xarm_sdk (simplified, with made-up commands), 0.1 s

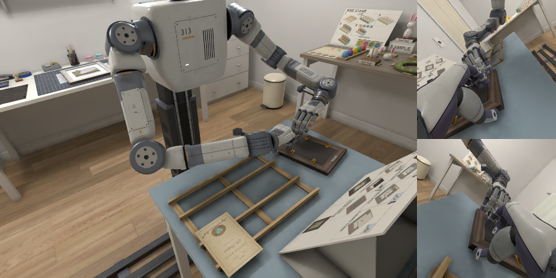R 376 168 32, -8 50 -86, -13 85 50, 36, tips 15 11 124, 15 81 125, 7 43 74, -10 40 66, -21 39 60. L 356 291 32, 7 -49 -87, -14 86 -50, 55, tips 15 -11 124, 21 -81 125, 4 -81 126, -12 -82 122, -28 -84 109. Base. Camera 813 -448 571, -69 45 -57, 59 80 -7
right.set_servo_cartesian([375.6, 168.2, 32.3, 149.8, -0.2, -171.4])
right.set_gripper_position(322)
right.move_thumb(15.2, 10.7, 123.9)
right.move_index(14.9, 81.1, 125.2)
right.move_middle(6.7, 43.1, 74.4)
right.move_ring(-9.7, 40.4, 65.9)
right.move_little(-21.1, 38.8, 59.8)
left.set_servo_cartesian([356.0, 291.5, 32.0, -150.3, -0.2, -171.1])
left.set_gripper_position(485)
left.move_thumb(14.6, -11.4, 124.1)
left.move_index(20.9, -81.0, 125.4)
left.move_middle(3.7, -81.4, 125.6)
left.move_ring(-12.4, -81.7, 121.9)
left.move_little(-27.8, -83.9, 109.3)
base.move(0.0, 0.0, 0.0)

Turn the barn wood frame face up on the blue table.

right.set_servo_cartesian([374.8, 173.5, 33.7, 149.8, -0.2, -171.4])
right.set_gripper_position(309)
right.move_thumb(15.1, 12.1, 124.0)
right.move_middle(6.7, 43.1, 74.5)
right.move_ring(-9.8, 40.5, 65.7)
right.move_little(-20.8, 38.7, 59.8)
left.set_servo_cartesian([357.3, 285.5, 33.0, -150.0, -0.2, -171.0])
left.set_gripper_position(384)
left.move_thumb(14.8, -12.5, 124.3)
left.move_middle(3.8, -82.0, 125.4)
left.move_little(-27.8, -84.1, 109.3)
